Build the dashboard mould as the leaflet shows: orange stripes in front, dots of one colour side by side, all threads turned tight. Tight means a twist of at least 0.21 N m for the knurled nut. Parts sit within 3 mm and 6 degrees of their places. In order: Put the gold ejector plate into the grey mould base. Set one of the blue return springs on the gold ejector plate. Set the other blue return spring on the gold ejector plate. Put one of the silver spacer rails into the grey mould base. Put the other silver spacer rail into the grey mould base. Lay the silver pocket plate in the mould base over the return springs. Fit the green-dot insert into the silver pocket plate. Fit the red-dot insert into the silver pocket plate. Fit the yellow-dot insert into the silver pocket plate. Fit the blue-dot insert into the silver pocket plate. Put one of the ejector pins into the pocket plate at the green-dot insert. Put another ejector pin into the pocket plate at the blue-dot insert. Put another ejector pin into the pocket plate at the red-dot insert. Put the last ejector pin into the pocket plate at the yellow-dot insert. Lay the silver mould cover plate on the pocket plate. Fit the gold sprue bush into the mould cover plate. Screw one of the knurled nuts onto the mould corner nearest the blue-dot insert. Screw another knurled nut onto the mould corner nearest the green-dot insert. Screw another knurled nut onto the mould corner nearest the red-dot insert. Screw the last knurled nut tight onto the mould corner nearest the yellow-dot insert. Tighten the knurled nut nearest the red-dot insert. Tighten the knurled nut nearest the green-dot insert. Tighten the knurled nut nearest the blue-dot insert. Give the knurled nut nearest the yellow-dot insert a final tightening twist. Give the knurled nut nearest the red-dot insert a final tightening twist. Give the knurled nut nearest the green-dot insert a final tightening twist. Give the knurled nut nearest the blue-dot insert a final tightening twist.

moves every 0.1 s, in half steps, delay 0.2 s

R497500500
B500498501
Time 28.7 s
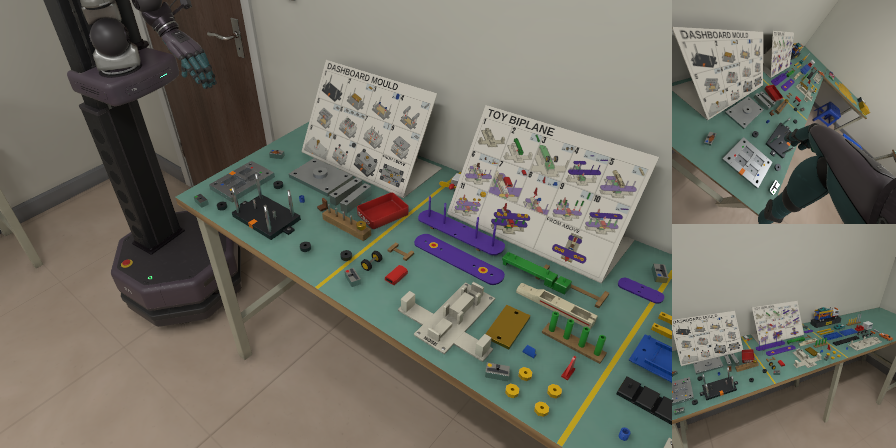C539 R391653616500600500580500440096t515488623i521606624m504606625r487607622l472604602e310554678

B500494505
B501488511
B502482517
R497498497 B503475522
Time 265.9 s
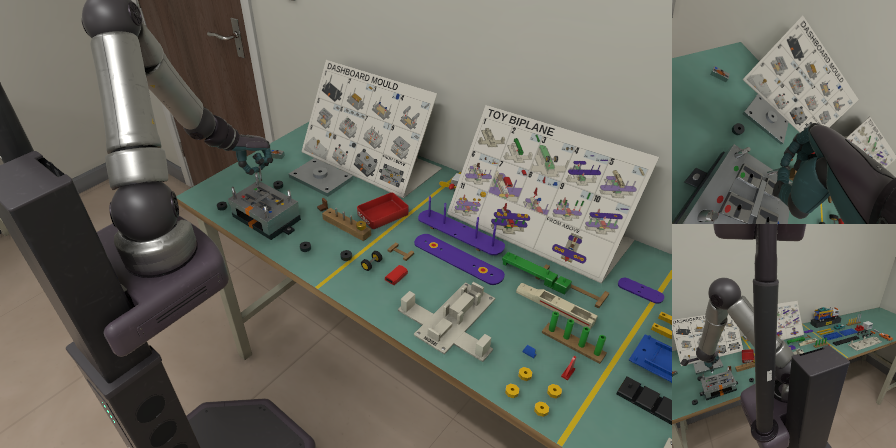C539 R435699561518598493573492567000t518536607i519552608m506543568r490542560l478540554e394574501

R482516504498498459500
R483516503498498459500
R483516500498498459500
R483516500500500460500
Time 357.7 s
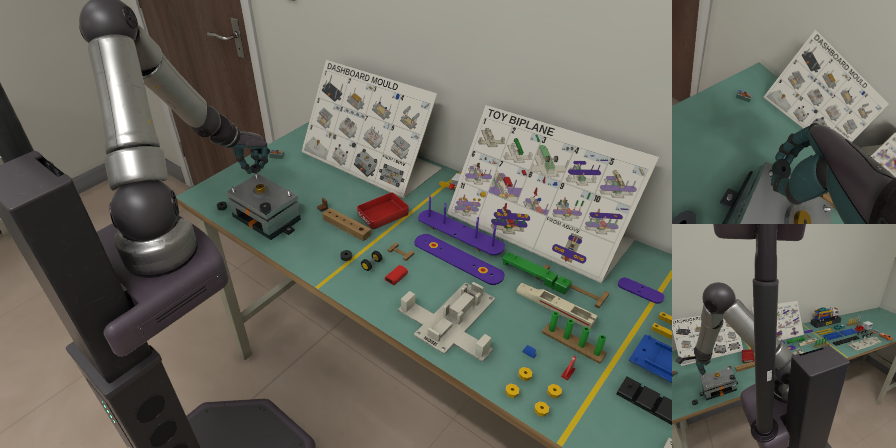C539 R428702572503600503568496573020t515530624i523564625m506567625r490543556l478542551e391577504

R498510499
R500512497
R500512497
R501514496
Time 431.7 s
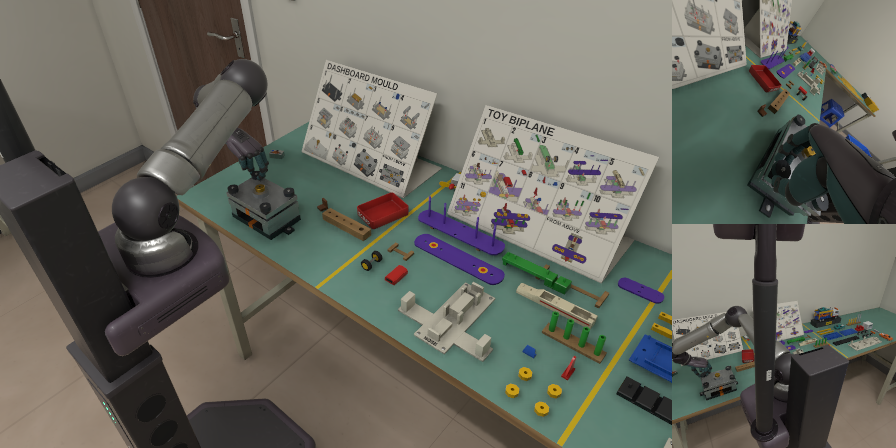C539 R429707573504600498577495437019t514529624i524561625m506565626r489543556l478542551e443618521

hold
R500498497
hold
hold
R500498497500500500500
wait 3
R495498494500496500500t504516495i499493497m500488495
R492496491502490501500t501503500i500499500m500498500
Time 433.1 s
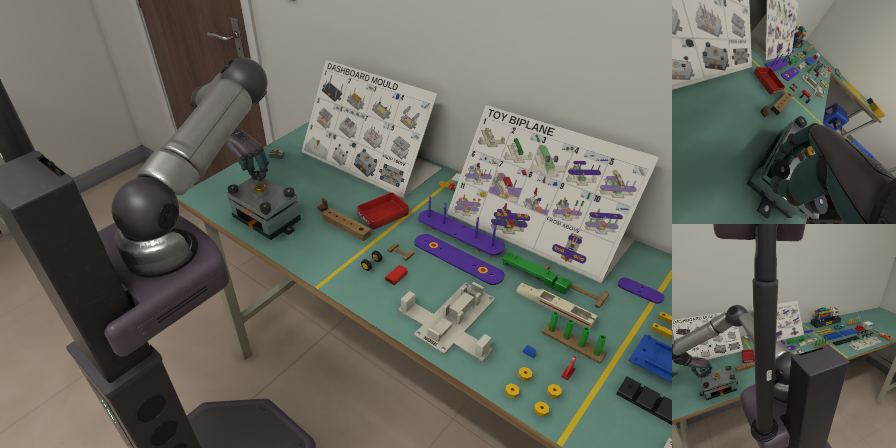C539 R429707573504600498581496442024t515527624i524565626m506567627r489543556l478542551e444617521

Ri500510499m500506499r500498506l501498505
Rt501497500i500505500m500502499r500499504l501499503
Ri500500501r500499507l501499506
R500498497
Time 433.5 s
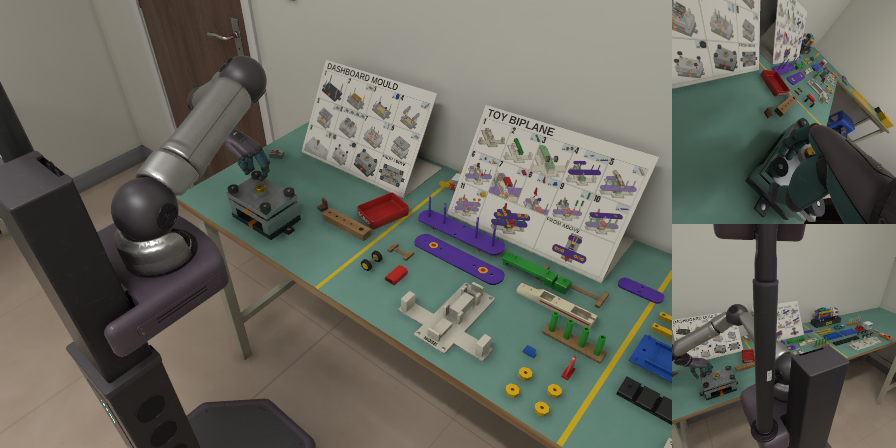C539 R428707572504600498585496448043t514519624i523576625m506576625r490541559l478540554e444616520

Ri500498500r500499504l501499504
Rr500500502
R500488497500484500500r500500501
R500470497500458500500
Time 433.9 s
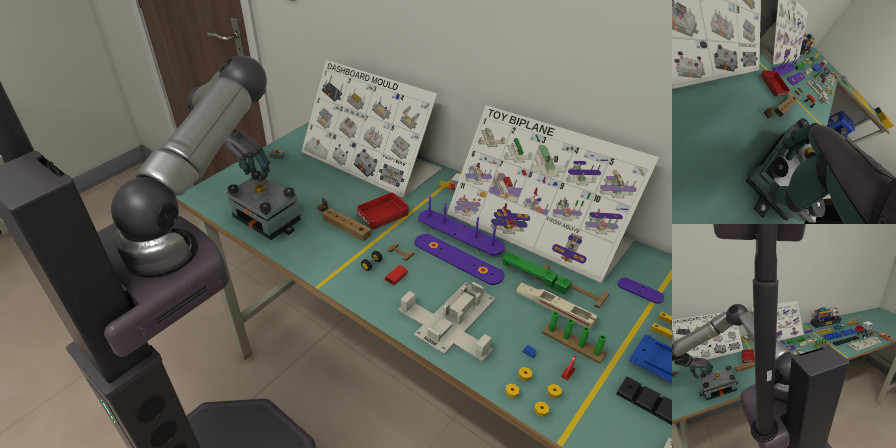C539 R428707573504600498585496448041t515519624i523575625m506575625r490540565l479539559e444616520

R500458497500426500500
R501458496501400498500
R501470496501388498500
R501484496500386500500
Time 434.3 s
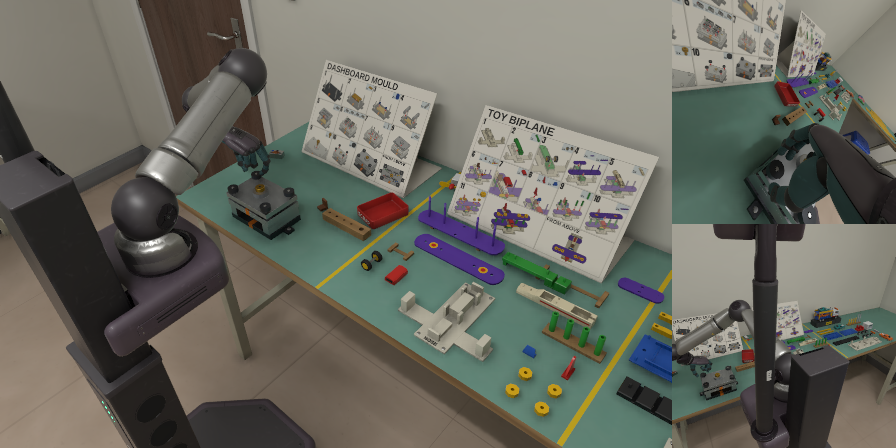C539 R428702573504600499598496480041t515519624i523574625m506575625r490541566l479539560e446608516

R499498494500386500500e550458435
R498510496500382500500
R498520496502388501500
R498526496502404501500
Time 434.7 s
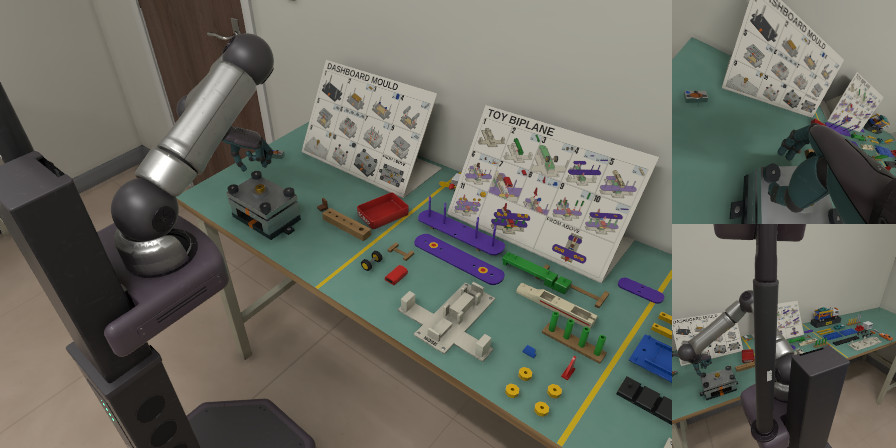C539 R428700573504600502592496538041t515519624i523574625m506575625r490541566l479539560e451600508

R499530494502434501500t500504500i500496500m501496500
R499530494502464501500
R500522497t500504500i500496500m500496500
R500512497t500503500i500496500m500496500
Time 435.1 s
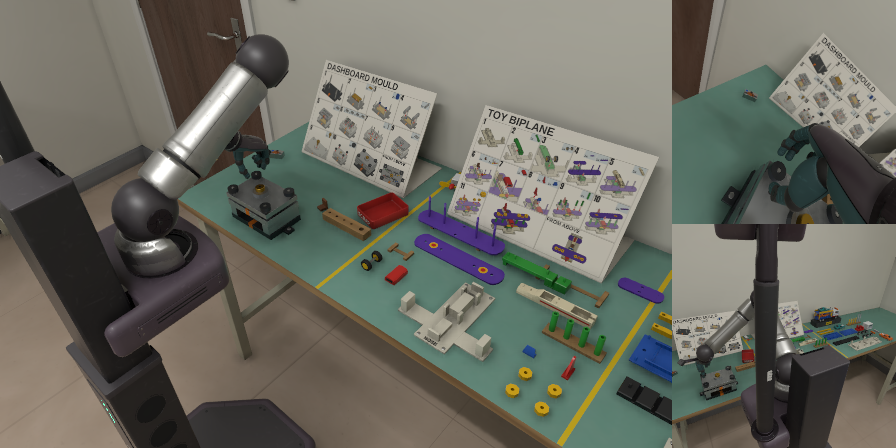C539 R428705572503600503561496579037t515521624i523572625m506573625r490541566l479539560e459598499

R501504498t500503500i500496500m500496500
Rt500503500i500496500m500496500
Rt500503500i500496500m500501500
Rt500503500i500496500
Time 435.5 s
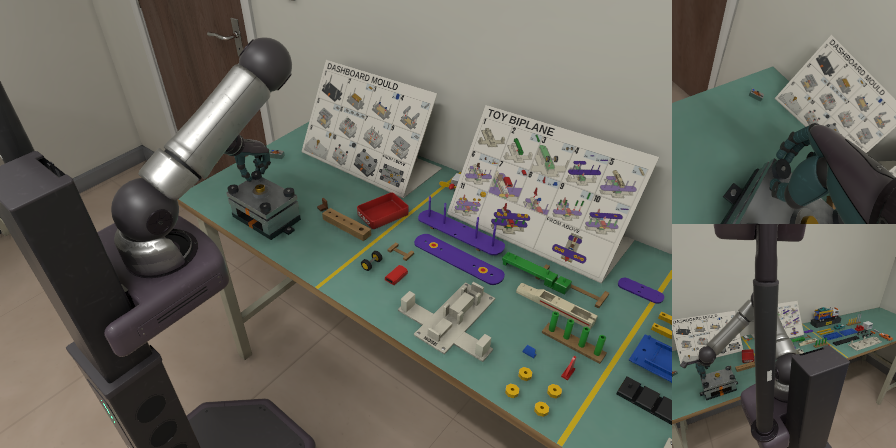C539 R428707572502600504559496581029t515525624i523567625m506569625r490541566l479539560e461600499

R500498497t500503500i500496500
Rt500501500i500499500m500499500
Rt500509498i499496499m500494499r500500499l500501499
Rt501514496i499493498m500492498r500500497l501500497
Rt501511497i499494498m500494498l501500497
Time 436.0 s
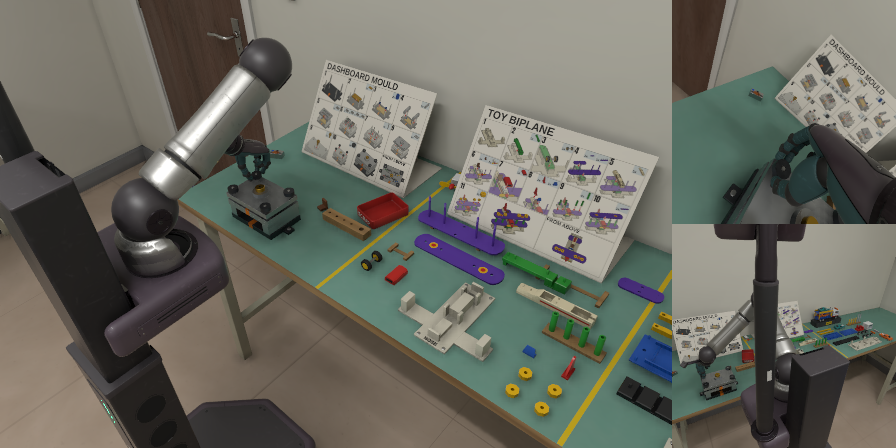C539 R428707572502600504559496581025t515528624i524564626m506570625r490541566l479539560e461600499

Rt501513496i499493498m499494498r500500497l501500497
R500498497500502500500t501515495i499492497m499492497r500500497l501500497
R502498497500514500500e498508509
R504498498498528499500t501517495i499490497m500490497r500501497l500500498
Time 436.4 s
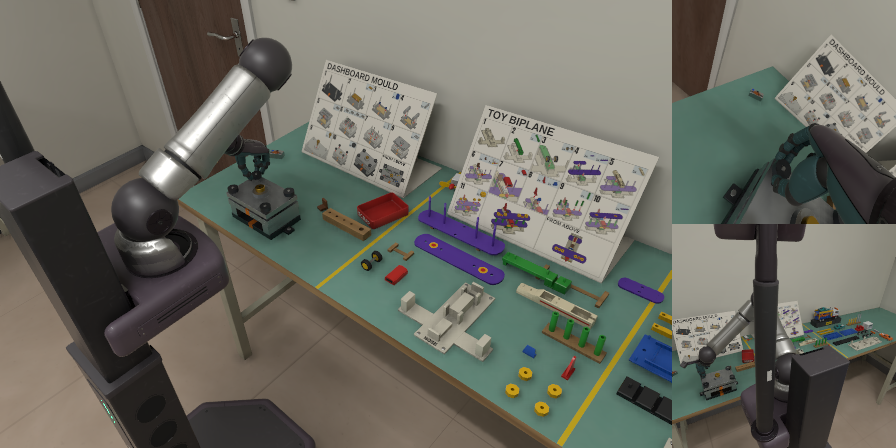C539 R428707572502600504559496581021t515530624i523564625m506567625r490540563l479539556e461600499

R504498498498538499500l500500498
R502498497498542499500t503520494i498490497m500489497r500501497l500501498
R504498495501544498500t504523492i498489497m499488496
R504498495501544498500t506526490i498489496m499486494r500501498l500501499
